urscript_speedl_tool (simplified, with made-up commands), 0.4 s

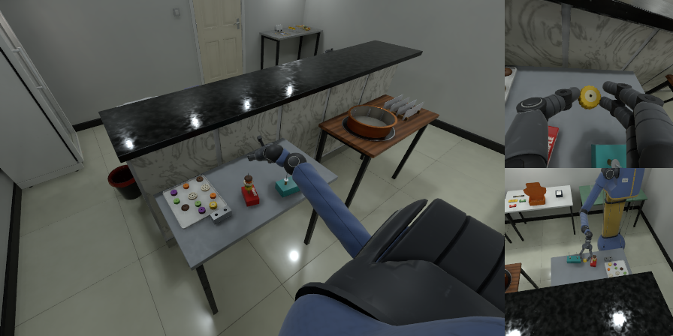R 34 731 920, -21 60 77, 90 -20 40, 35, tips 0 -26 175, 15 33 178, -15 29 178. Base. Head -38 42. Camera 955, 0 67 74, 100 0 0

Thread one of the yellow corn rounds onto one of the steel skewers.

speedl(in_tool([-0.060, 0.232, -0.051, -0.01, -0.12, -0.01]), a=5)
rq_move(221)
set_thumb([0.000, 0.000, 0.000])
set_index([0.000, 0.000, 0.000])
set_middle([0.000, 0.000, 0.000])
set_base([0.000, 0.000, 0.000])
set_head([0.00, 0.00])
